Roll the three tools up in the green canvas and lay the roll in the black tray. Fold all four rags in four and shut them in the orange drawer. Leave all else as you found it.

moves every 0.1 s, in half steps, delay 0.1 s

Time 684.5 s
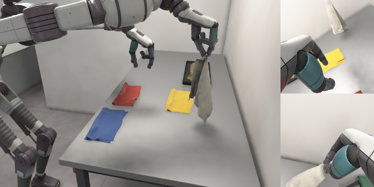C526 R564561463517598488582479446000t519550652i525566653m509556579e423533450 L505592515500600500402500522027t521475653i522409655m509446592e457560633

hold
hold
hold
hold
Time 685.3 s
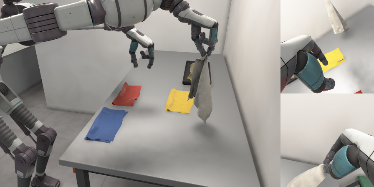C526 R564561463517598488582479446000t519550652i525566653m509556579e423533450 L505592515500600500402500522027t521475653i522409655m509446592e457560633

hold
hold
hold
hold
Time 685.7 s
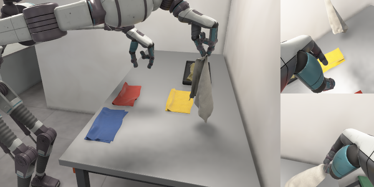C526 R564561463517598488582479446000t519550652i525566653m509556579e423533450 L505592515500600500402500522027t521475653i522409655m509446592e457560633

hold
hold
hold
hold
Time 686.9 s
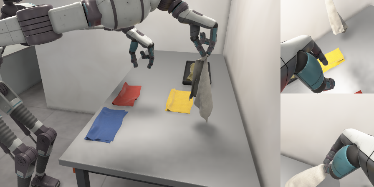C526 R563561462519598491590479462000t518550651i525565653m509556579e420534445 L505592515500600500402500522027t521475653i522409655m509446592e457560633

R497502496502480500500
R495504497502480500500
R493504497502480500500
R493504495502480500500
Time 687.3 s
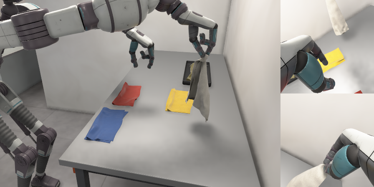C526 R562562462520598495595480475000t518550651i525565653m509556579e418536440 L505592515500600500402500522027t521475653i522409655m509446592e457560633

R493504495500480500500
R495506495500480500500e490508481
R495504497502480500500
R493504497502480500500
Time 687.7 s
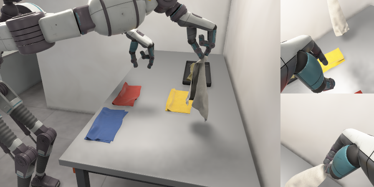C526 R561563461520598497597479489000t518550651i525565653m509556579e416538436 L505591515500600500402500522027t521475653i522409655m509446592e457560633

R491508496500480500500
R493506493500478500500
R493506495502480500500
R493508495502486500500
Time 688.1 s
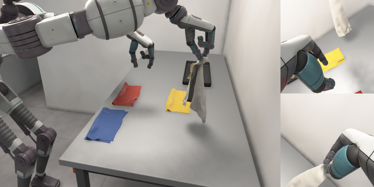C526 R560564461521598500598479504000t518550651i525565653m509556579e415541432 L505592515500600500402500522027t521475653i522409655m509446592e457560633

R491510496
R489514494500498502500
R486518492500498502500
R486522492500498502500
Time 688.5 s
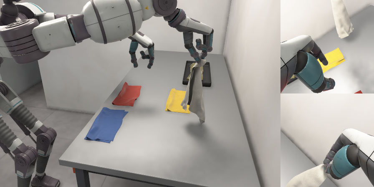C526 R558566460520598502598480509000t518550651i525565653m509556579e413544430 L505592515500600500402500522027t521475653i522409655m509446592e457560633

R486524490500498502500
R484522491500496502500e486504480
R484520491
R482520493
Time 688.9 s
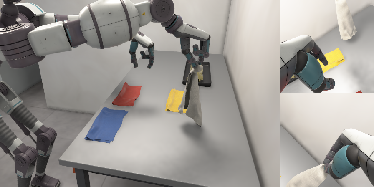C526 R554571458519598502598481511000t518550651i525565653m509556579e411546426 L505592515500600500402500522027t521475653i522409655m509446592e457560633

R484520491500500502500
R484522489
R484522491
R482522489
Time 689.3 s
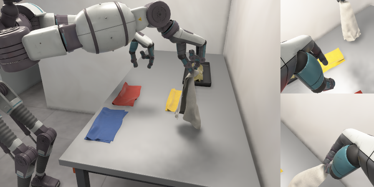C526 R551575456519598502598481511000t518550651i525565653m509556579e408548422 L505592515500600500402500522027t521475653i522409655m509446592e457560633

R482520489500500502500
R480522489
R482522489
R480522489
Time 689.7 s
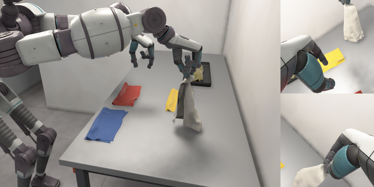C526 R547580454518598502598482511000t518550651i525565653m509556579e404550418 L505592515500600500402500522027t521475653i522409655m509446592e457560633

R480520489500500502500
R477522488
R479524488
R477524488500498502500
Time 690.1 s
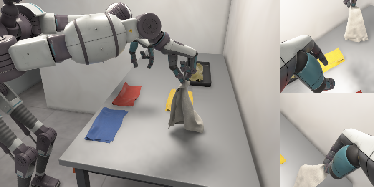C526 R543584451517598502598483511000t518550651i525565653m509556579e401552413 L505592515500600500402500522027t521475653i522409655m509446592e457560633

R477522486e478504480
R477522488500500502500
R477522486
R475524488500500502500
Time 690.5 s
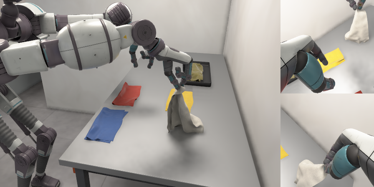C526 R538589449516599502598483511000t518550651i525565653m509556579e396554409 L505591515500600500402500522027t521475653i522409655m509446592e457560633

R475522484
R475524484
R475524486500500502500
R484516491
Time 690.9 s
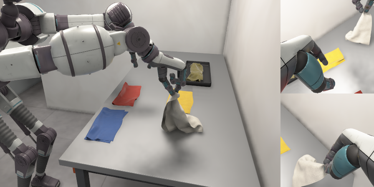C526 R533594446516599502598484511000t518550651i525565653m509556579e392557405 L505592515500600500402500522027t521475653i522409655m509446592e457560633

hold
hold
hold
hold
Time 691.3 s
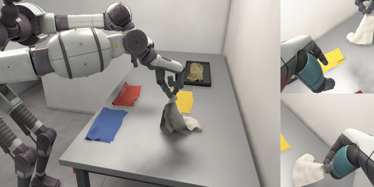C526 R532596445515599502598485511000t518550651i525565653m509556579e390557404 L505592515500600500402500522027t521475653i522409655m509446592e457560633

R501488504500504500500 L499500504500502500500
R501476508500508502500 L498502511
R502470512498510502500 L499502514500504500500
R504472511499510504500 L499502514500504500500
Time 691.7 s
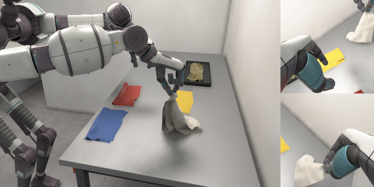C526 R532592446515599502599485507000t518550651i525565653m509556579e391556404 L505592516500600500403500523027t521475653i522409655m509446592e457560634

R504476511499508504500e510478510 L499502514500504500500
R504478509498510502500e508476509 L499504514500504500500
R504480509498510502500 L498504513500504500500
R504482511501510504500 L498502513500504500500
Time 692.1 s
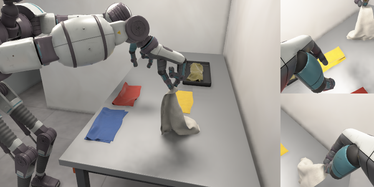C526 R532588448513599500599487500000t518550651i525565653m509556579e393552406 L504592519500600500403501526027t521475653i522409655m509446592e456561637

R504484513501510504500 L498502513500504502500
R504488513498510502500 L501502514500504502500
R504492513498512502500 L500502512500504500500
R503494514500514502500 L498504513500504500500
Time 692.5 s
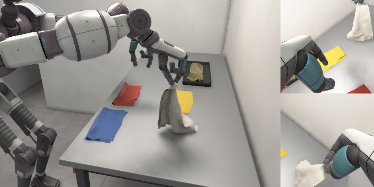C526 R533585450511599499599489493000t518550651i525565653m509556579e395549409 L504593522500600500404500529027t521475653i522409655m509446592e455561640

R501494516500516502500 L498502513500504500500t501501500i500499500
R499494516500516502500 L498502513500504500500e493496520
R497494519500516502500 L498502513500504500500
R497496519498518502500 L499502514500504500500
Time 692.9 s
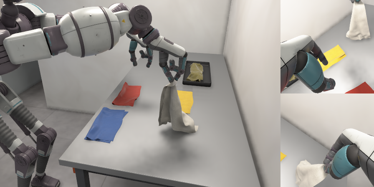C526 R533583454509600499598491482000t518550651i525565653m509556579e398547411 L504593525500600500405500531028t522475653i522408655m509446592e453562643

R496496521498518502500 L498502513t500501500
R496498523500516502500 L498502513500504500500
R494498521500516502500e513486514 L498502513500504500500
R494498521500516502500e511482514 L500502512500504500500
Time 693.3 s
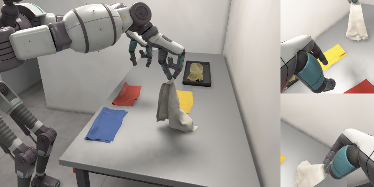C526 R532583458508600498595492470000t518550651i525566653m509556579e400546414 L503594527500600500406500534028t522476653i522408655m509446592e452562646

R493496526501516504500 L499502508
R493496526501516504500
R491502526499516504500
R492500524498516502500
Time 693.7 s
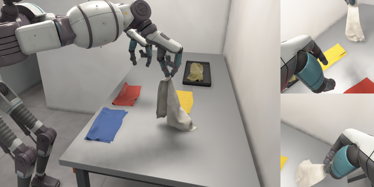C526 R531582463506600498591494459000t518550651i525566653m509556579e403543417 L503594529500600500406500535029t522476653i522408655m509446592e451562648

hold
R499498504500504500500
hold
R500500500
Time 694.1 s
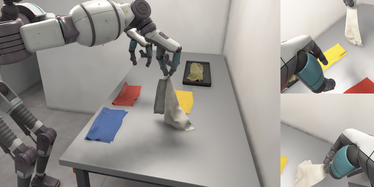C526 R530582466505600497588494454000t518550651i525566653m509556579e405542419 L503594529500600500406500535029t522476653i522408655m509446592e451562648

hold
hold
hold
hold
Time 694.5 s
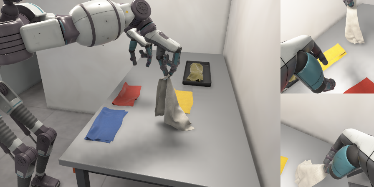C526 R530582466505600497588494454000t518550651i525566653m509556579e405542419 L503594529500600500406500535029t522476653i522408655m509446592e451562648

hold
hold
hold
R497500492
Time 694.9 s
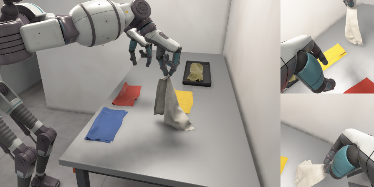C526 R530582466505600497588494454000t518550651i525566653m509556579e405542419 L503594529500600500406500535029t522476653i522408655m509446592e451562648

R495502485
R492502481
R492504481
R492504481
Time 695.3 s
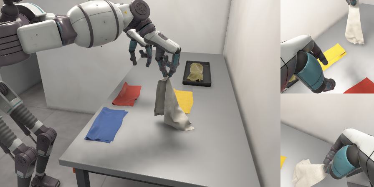C526 R529582463505600497588494454000t518550651i525566653m509556579e403543418 L503594529500600500406500535029t522476653i522408655m509446592e451562648

R494506481
R494508479
R492508477
R492510477
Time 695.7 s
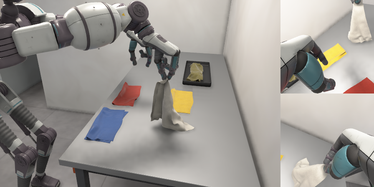C526 R527584458505600497588494454000t518550651i525566653m509556579e401544415 L503594529500600500406500535029t522476653i522408655m509446592e451562648

R492510479500498502500e485500486
R492512477e483500485
R492512477500498500500
R492518477502498500500
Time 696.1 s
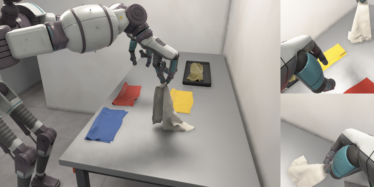C526 R526586454504600497589495455000t518550651i525566653m509556579e398544412 L503594529500600500406500535029t522476653i522408655m509446592e451562648

R491520475502498502500 L502500498
R491522473500498502500 L501502494
R491524475500496500500 L501504492500498500500
R489524476 L502504489
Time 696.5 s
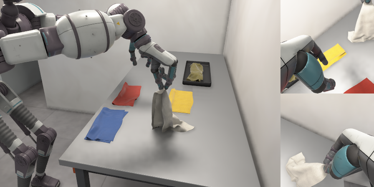C526 R524590449504600498590496456000t518550651i525566653m509556579e395547409 L503594528500600500406500535029t522476653i522408655m509446592e452562648

R489524474500498500500 L504504487
R489524476500498502500 L503506485
R491526475e481506485 L503508485
R491526475500498500500 L505508483
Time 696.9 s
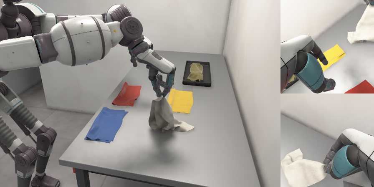C526 R522595443503600498591496458000t518550651i525566653m509556579e392550405 L504595525500600500406500534029t522476653i522408655m509446592e453563645

R490524477500498500500 L504508479500498500500
R490524477502498500500 L504508477
R491524475502496500500 L506510477
R491524475500496502500 L507512474
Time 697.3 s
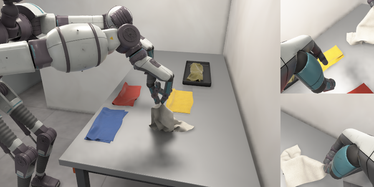C526 R520600439504600499591496459000t518550651i525566653m509556579e388552402 L505597521500600500406500533029t522476653i522408655m509446592e454564641

R492520479500494502500 L507512470e509500472
R492520479500494502500 L507512470e508498476
R492522477500494502500 L507512470
R490524479500494502500 L506514468500498500500
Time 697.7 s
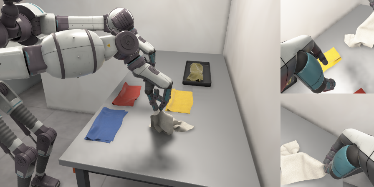C526 R518605434502600499593497463000t518550651i525566653m509556579e385554400 L507600515500600500406500534029t522476653i522408655m509446592e456564636

R492522479500494500500 L506514466
R492522479502494500500 L508514464
R492522479502494502500 L508516464
R490522479500494502500e488504492 L508514464
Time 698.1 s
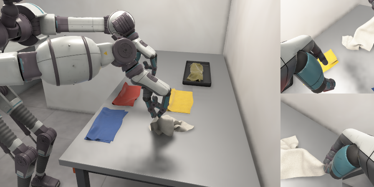C526 R516610430502600500595498467000t518550651i525566653m509556579e382557398 L508602508499600500406499533029t522476653i522408655m509446592e458565629

R490522481500494502500e484502491 L508514464500498498500
R492520481500494502500 L509514462
R492522481500494502500 L507516462
R496514489 L506510475
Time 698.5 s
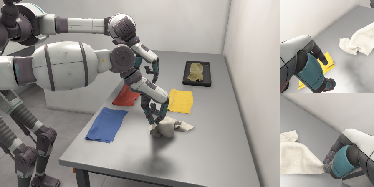C526 R514614426500600500596500472000t518550651i525566653m509556579e380558396 L510606500500600500405500532029t522476653i522408655m509446592e459567622

L502504491
hold
hold
R500498500
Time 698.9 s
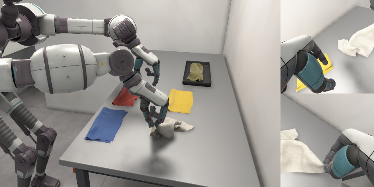C526 R514615425500600500596500473000t518550651i525566653m509556579e379559396 L510606498500600500405500532029t522476653i522408655m509446592e460567619

hold
L500502498
R500500498 L500502498
hold
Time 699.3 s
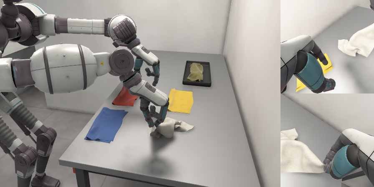C526 R514615424500600500596500473000t518550651i525566653m509556579e379559396 L510607498500600500405500532029t522476653i522408655m509446592e460568619

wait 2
R497506492500496500500 L503506485
R493512483500494500500 L507514472500498502500e503500473
R492516477500494500500 L508518464e504500467
R492516477502494500500 L506516466500498500500
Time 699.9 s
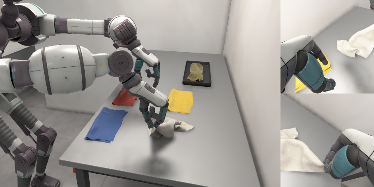C526 R513616423500600499597500475000t518550651i525566653m509556579e377559395 L511608496500600500405500532029t522476653i522408655m509446592e460568616

R492516479502494500500 L506518466
R492514481500494500500 L506516468
R493514483500494500500 L506516468500498500500
R492516481500494500500 L506516468
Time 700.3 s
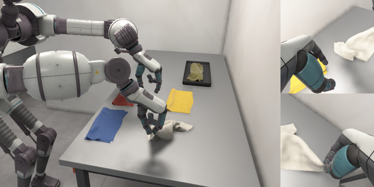C526 R512619419500600500598500479000t518550651i525566653m509556579e375561393 L512612488499600500405499531029t522476653i522408655m509446592e461569609

R492516479500494500500 L508518466
R490516479500494500500 L508518466500498500500
R490514479500494500500 L506516466e500502465
R492514481500494500500 L506516466e500498465
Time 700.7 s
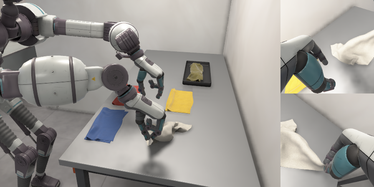C526 R510623415500600500599500483000t518550651i525566653m509556579e372563392 L514615482499600500404499529029t522476653i522408655m509446592e461571601

R492514481500494500500 L506516466
R492514479500494500500 L506518468500498500500
R492516479502494500500e489500494 L506516466
R492514481 L506516466
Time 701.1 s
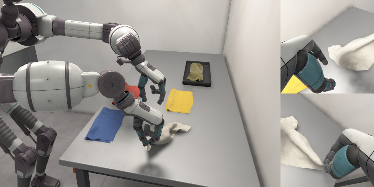C526 R508626410500600500599500488000t518550651i525566653m509556579e370564391 L515619475498600501404498529029t522476653i522408655m509446592e461571594

R496508489500498500500 L506516466500498500500
L508516468
R500500502 L506516466
L507516470
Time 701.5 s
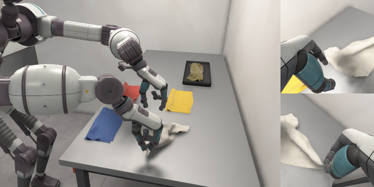C526 R507628408500600500599500490000t518550651i525566653m509556579e369564390 L517622468498600501404498528029t522476653i522408655m509446592e460573586

L502510479500498498500
hold
L500500500
hold
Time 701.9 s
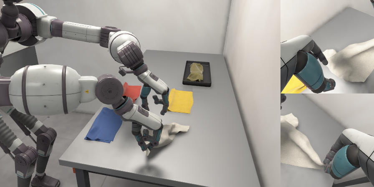C526 R507628408500600500599500490000t518550651i525566653m509556579e369564390 L518624463498600501404498527029t522476653i522408655m509446592e459574581

hold
L500502500
hold
R500500502 L500502502
